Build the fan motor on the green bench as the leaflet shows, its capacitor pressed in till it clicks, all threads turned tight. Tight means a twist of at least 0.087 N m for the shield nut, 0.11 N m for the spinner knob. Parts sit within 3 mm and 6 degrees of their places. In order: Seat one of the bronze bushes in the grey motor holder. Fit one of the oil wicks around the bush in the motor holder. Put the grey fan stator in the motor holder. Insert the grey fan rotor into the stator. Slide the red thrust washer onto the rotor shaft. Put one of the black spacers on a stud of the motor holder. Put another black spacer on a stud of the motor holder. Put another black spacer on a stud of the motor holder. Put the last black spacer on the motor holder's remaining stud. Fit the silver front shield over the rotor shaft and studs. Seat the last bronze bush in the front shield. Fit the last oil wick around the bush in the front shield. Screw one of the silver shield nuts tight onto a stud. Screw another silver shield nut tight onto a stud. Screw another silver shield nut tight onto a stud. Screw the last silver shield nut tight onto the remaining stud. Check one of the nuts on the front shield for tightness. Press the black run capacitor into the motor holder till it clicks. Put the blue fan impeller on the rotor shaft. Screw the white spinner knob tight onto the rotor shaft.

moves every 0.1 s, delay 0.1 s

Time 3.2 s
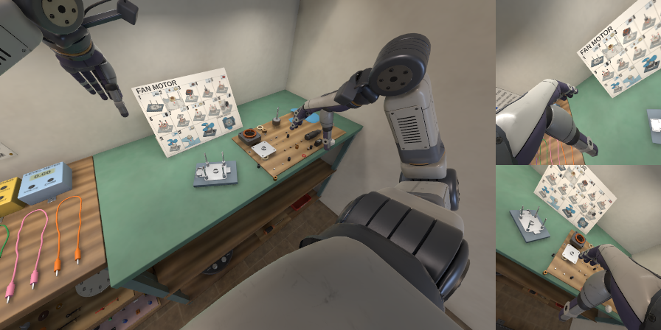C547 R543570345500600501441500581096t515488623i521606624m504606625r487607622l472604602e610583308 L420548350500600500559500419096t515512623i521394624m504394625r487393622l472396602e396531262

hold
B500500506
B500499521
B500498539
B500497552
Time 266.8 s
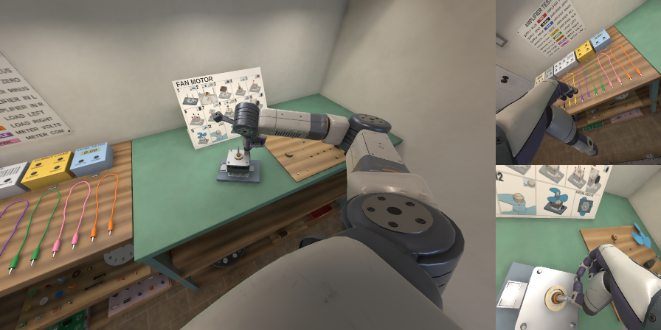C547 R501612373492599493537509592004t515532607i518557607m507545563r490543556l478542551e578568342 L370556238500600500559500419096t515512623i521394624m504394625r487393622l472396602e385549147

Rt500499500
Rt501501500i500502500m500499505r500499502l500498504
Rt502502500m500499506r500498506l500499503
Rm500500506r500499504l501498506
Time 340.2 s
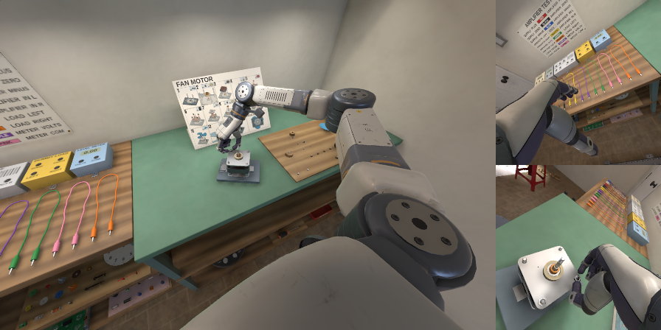C547 R483611374506599492414501449006t517532607i518562608m506544572r490542564l478539559e565554349 L370556238500600500559500419096t515512623i521394624m504394625r487393622l472396602e385550147

R500482500r500499501
R500483500
R500487500r500499501
R500494500
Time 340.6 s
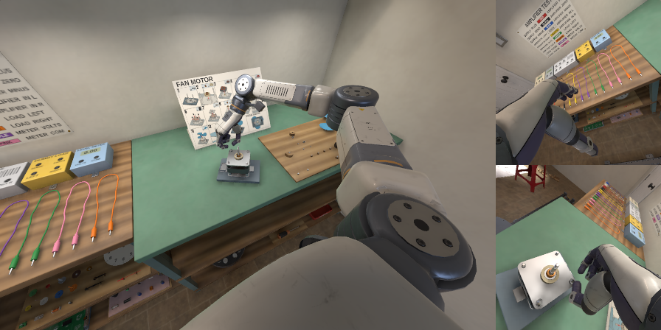C547 R483605375506599492414501449006t517532607i518562608m506544574r490541565l478539559e565553349 L370556238500600500559500419096t515512623i521394624m504394625r487393622l472396602e385550147

hold
hold
hold
R500497500 L500497500
R500490500e499488500 L500490500e500490500
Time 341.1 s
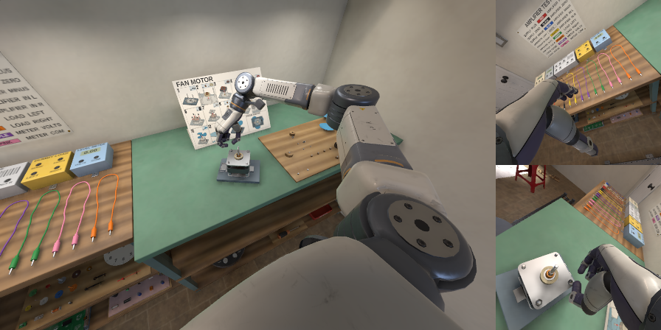C547 R483604375506599492414501449006t517532607i518562608m506544574r490540566l478539559e565552349 L370556238500600500559500419096t515512623i521394624m504394625r487393622l472396602e385550147

R500481500e499479500 L500481500e500480500
R500473500e499472500 L500473500e500473500
R500470499e500472500 L500469500e498473502
R500469500e500472500 L500469500e497473503
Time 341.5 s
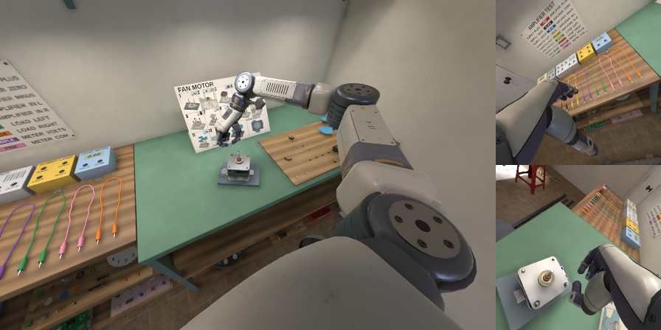C547 R483604375506599492414501449006t517532607i518562608m506544574r490540566l478539559e565553349 L370555238500600500559500419096t515512623i521394624m504394625r487393622l472396602e385551147

R500471500e500473500 L500472500e499474502
R500475500e500475500 L500476500e500475500
R500480500e499477500 L500480500e502475497
R500487500e499483500 L500487500e504480496
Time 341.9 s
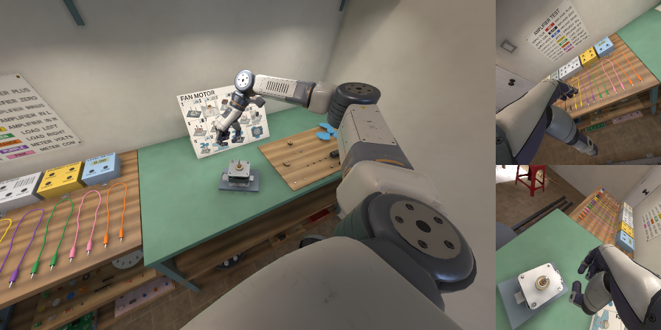C547 R483603374506599492414501449006t517532607i518562608m506544574r490540566l478539559e566552349 L370554238500600500559500419096t515512623i521394624m504394625r487393622l472396602e384551148

hold
R500500500
hold
hold
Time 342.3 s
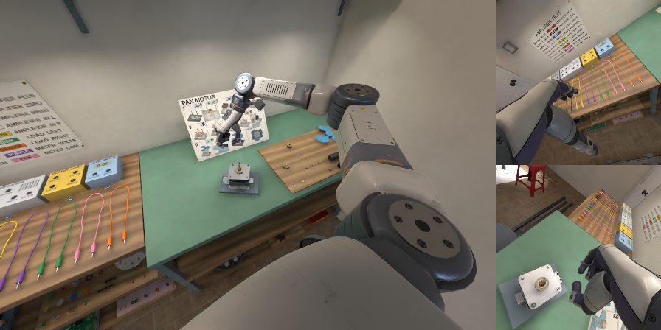C547 R483605374507599492414501449006t517532607i518562608m506544574r490540566l478539559e565552349 L370556238500600500559500419096t515512623i521394624m504394625r487393622l472396602e385549147

hold
B499499501
B498492510
B497480527
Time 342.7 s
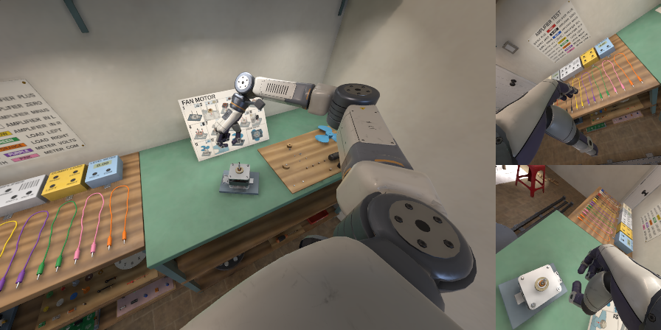C547 R483604374507599492414501449006t517532607i518562608m506544574r490540566l478539559e566552348 L370556238500600500559500419096t515512623i521394624m504394625r487393622l472396602e385549147

B494466545
B490455559
R504500501500500500500 B487449567
B485447570
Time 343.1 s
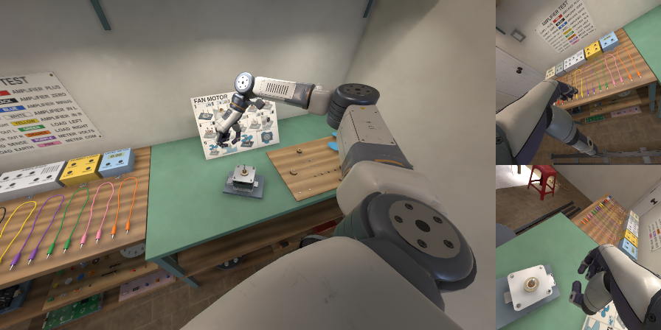C547 R483604374507599492414502449006t517532607i518562608m506544574r490540566l478539559e566552346 L370556238500600500559500419096t515512623i521394624m504394625r487393622l472396602e381549149

B484451565
B483459557
B486471543
B492484525
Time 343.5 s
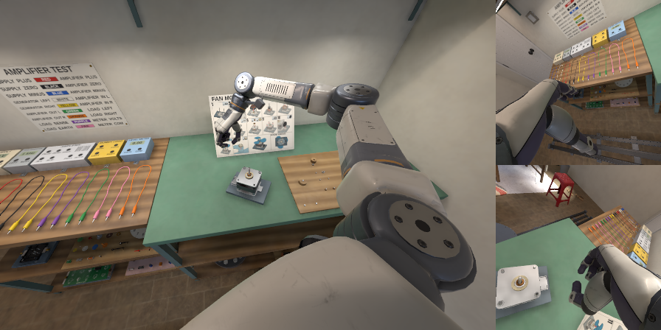C547 R482604374507599492414502449006t517532607i518562608m506544574r490540566l478539559e565551347 L370555238499600500559500419096t515512623i521394624m504394625r487393622l472396602e382549148

hold
hold
hold
hold
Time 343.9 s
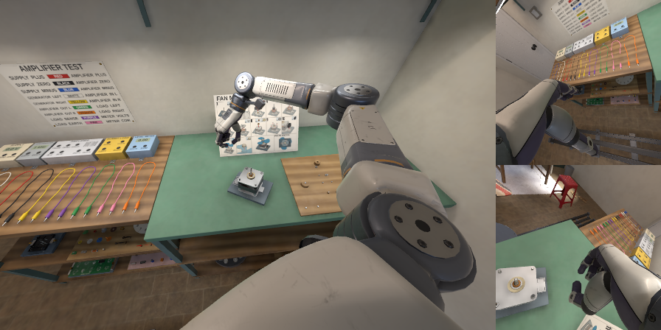C547 R483604375507599492414502449006t517532607i518562608m506544574r490540566l478539559e566552349 L370556238500600500559500419096t515512623i521394624m504394625r487393622l472396602e386549146

hold
hold
hold
hold
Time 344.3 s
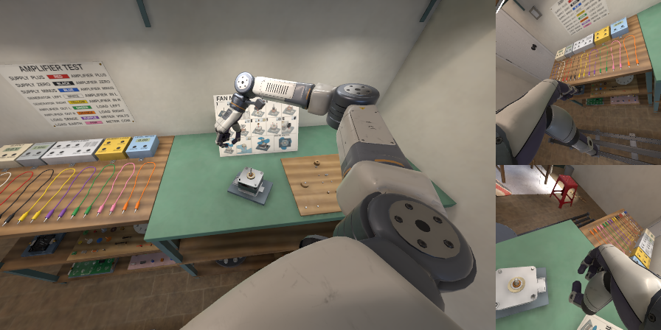C547 R483604375507599492414502449006t517532607i518562608m506544574r490540566l478539559e565552349 L370556238500600500559500419096t515512623i521394624m504394625r487393622l472396602e385549147

hold
hold
hold
R502497500500501500500t500498500i500501500
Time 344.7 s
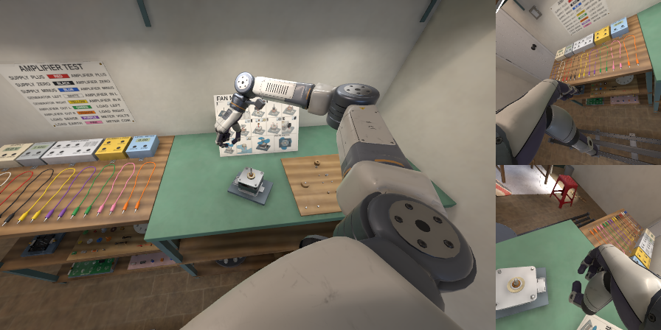C547 R483604375507599492414502449006t517532607i518562608m506544574r490540566l478539559e565552349 L370556238500600500559500419096t515512623i521394624m504394625r487393622l472396602e385549147

R504493500500503500500
R512491500500508500500
R522492500501513500500
R537496500501521500500
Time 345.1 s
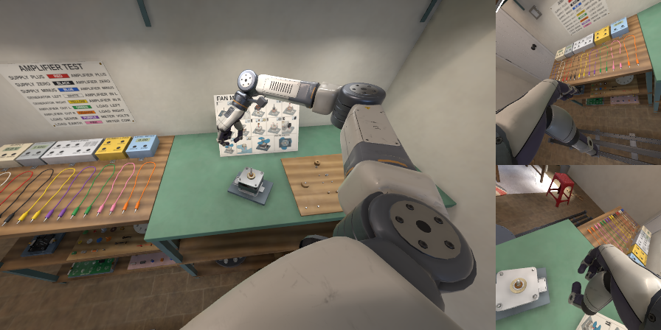C547 R486602375506599492411502455008t517530607i518563608m506544574r490540566l478539559e568551348 L370556238500600500559500419096t515512623i521394624m504394625r487393622l472396602e385549147

R548499500501527501500
R556503500501532501500
R558506500501533501500
R558508500501534500500
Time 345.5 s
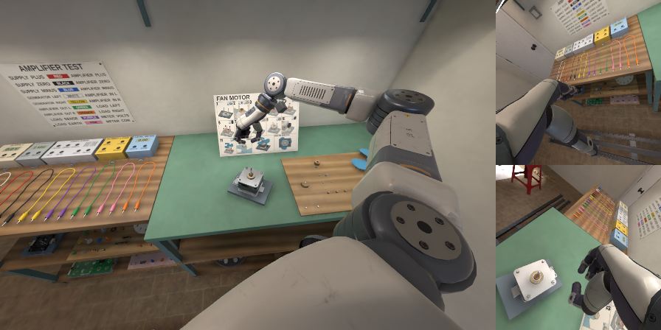C547 R503602375502600492401502489008t517530607i518563608m506544574r490540566l478539559e588551338 L370556238500600500559500419096t515512623i521394624m504394625r487393622l472396602e385549147

R558509500501534500500
R558510500502534500500
R559511499502534499500
R559512499502534499500e534504449
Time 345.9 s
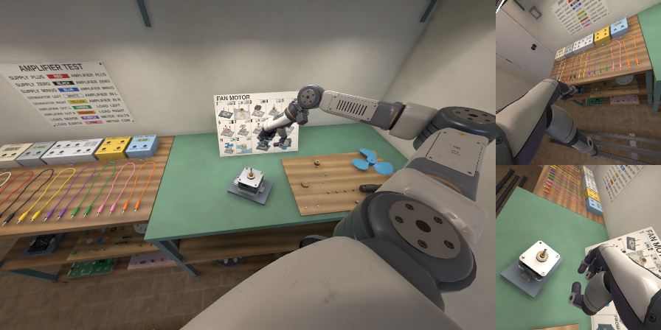C547 R525606375498600493405501533009t517530607i518563608m506544574r490540566l478539559e608552320 L370556238500600500559500419096t515512623i521394624m504394625r487393622l472396602e385549147

R559512500501534499500e529505450 Le498502502
R557513500501534499500e523504453
R557514500501534499500
R558516500501534499500
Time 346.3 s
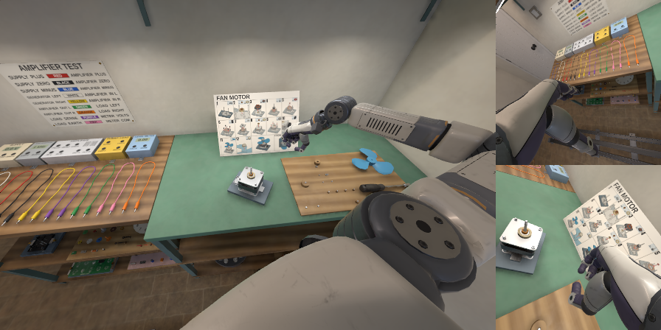C547 R547610374497600496429501570009t517530607i518563608m506544574r490540566l478539559e620554301 L370555238500600500559500419096t515512623i521394624m504394625r487393622l472396602e385550147

R558518499501534498500
R557519500501534498500e509500468 Le500500499
R557523500501534498500e506503472
R557528501501534498500e504506478
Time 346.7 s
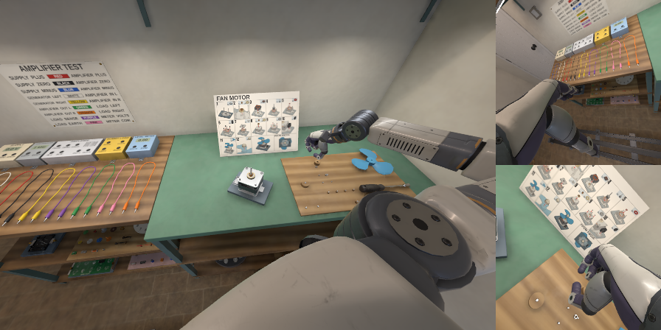C547 R569617374497600499466500594009t517530607i518563608m506544574r490540566l478539559e625553287 L370556238500600500559500419096t515512623i521394624m504394625r487393622l472396602e385550147

R556534500500533498500e503507484
R547541500500529498500
R537546500500524498500
R523543500500517498500
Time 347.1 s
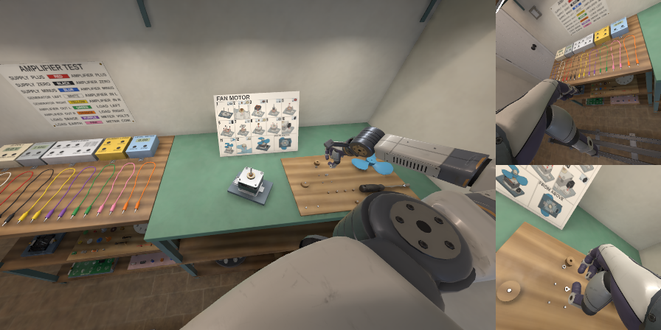C547 R588630374499600500506501600009t517530607i518563608m506544574r490540566l478539559e626555281 L370556238500600500559500419096t515512623i521394624m504394625r487393622l472396602e385549147

R512534500501511499500
R505524500501506500500
R502516500500503500500e498509505
R501510500e499505503
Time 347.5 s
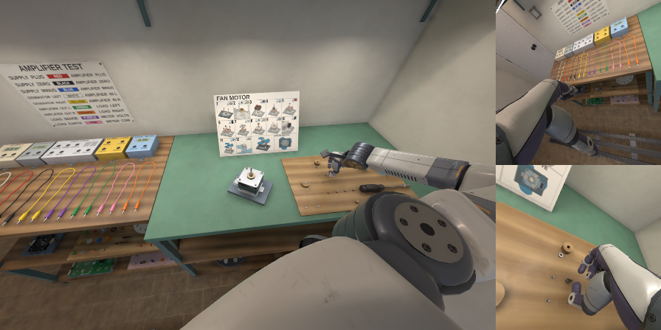C547 R593643374499600500520500598009t517530607i518563608m506544574r490540566l478539559e625558284 L370556238500600500559500419096t515512623i521394624m504394625r487393622l472396602e385549147

R499506500500501499500
R499503500
hold
R500500500
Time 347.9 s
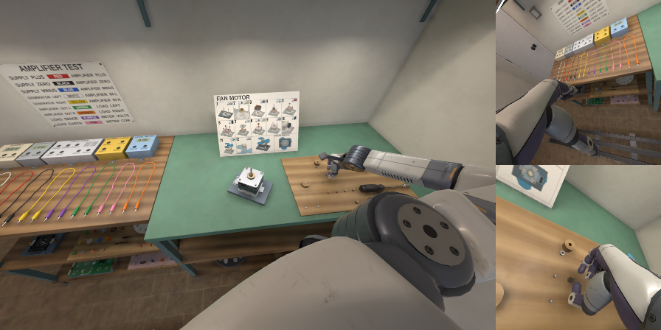C547 R593645374500600500521500598009t517530607i518563608m506544574r490540566l478539559e625560285 L370556238500600500559500419096t515512623i521394624m504394625r487393622l472396602e385550147

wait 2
R499504501500502501500
R499508502500504501500
R499512502
R500513501
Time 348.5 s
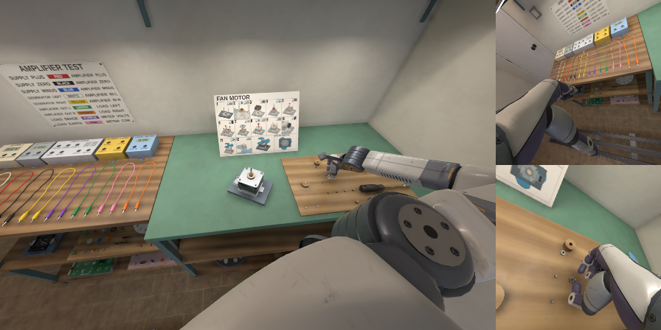C547 R593646375499600500523500597009t517530607i518563608m506544574r490540566l478539559e625561286 L370556238500600500559500419096t515512623i521394624m504394625r487393622l472396602e385550147

R500511500
R500508500
R499505500
R500504499
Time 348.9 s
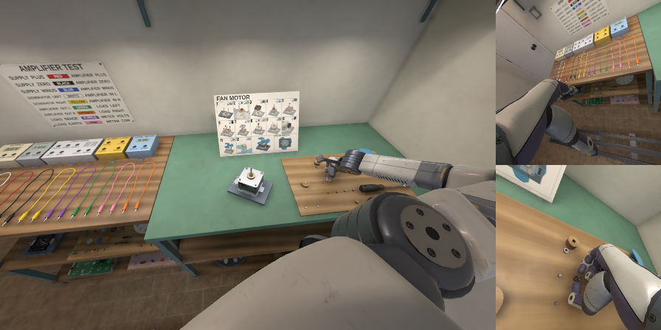C547 R593650375499600500524500597009t517530607i518563608m506544574r490540566l478539559e624561288 L370556238500600500559500419096t515512623i521394624m504394625r487393622l472396602e385550147

hold
hold
Rt500505500i500495500
R500501500
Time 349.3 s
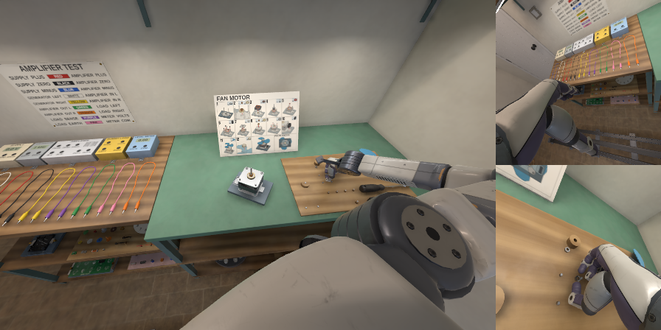C547 R593651375499600500524500597009t517530607i518563608m506544574r490540566l478539559e624562288 L370556238500600500559500419096t515512623i521394624m504394625r487393622l472396602e385550147

hold
Rt500502500i501495500
Ri501495500
Rt500501500
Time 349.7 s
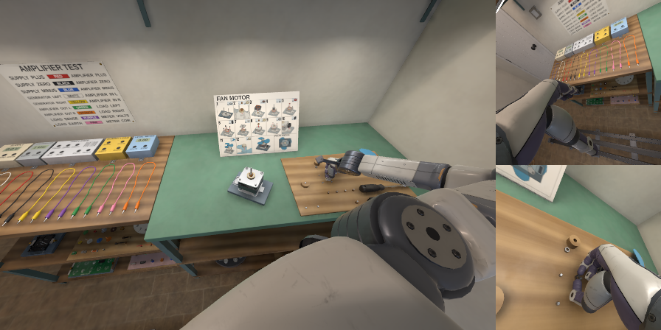C547 R593651375499600500525500597001t517535607i518558608m506544574r490540566l478539559e624562288 L370556238500600500559500419096t515512623i521394624m504394625r487393622l472396602e385550147

Rt500502500i499500500
Rt500500499i500498499
Rt501502498i501497498m500500497r500500497l501500498
Ri501496498
Rt501503498i501496498m500500497r500500497l501500497
Ri500496499m500500497r500500497
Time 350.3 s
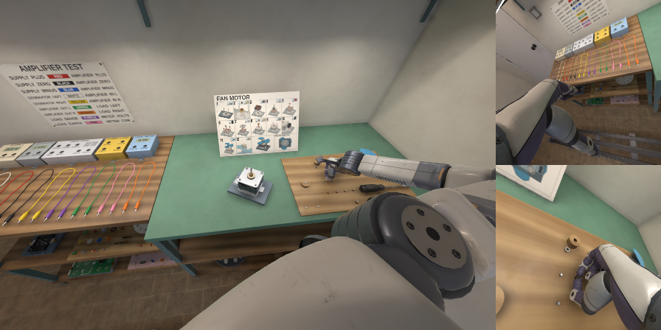C547 R593651375499600500525500597000t518536606i519557607m506544572r490540564l479539558e624562288 L370556238500600500559500419096t515512623i521394624m504394625r487393622l472396602e385550147

Rm500500497r500500497l500500498
Rt500502499m500500497r500500497l500500498
Rt500503499m500500497r500500497l500501498
hold
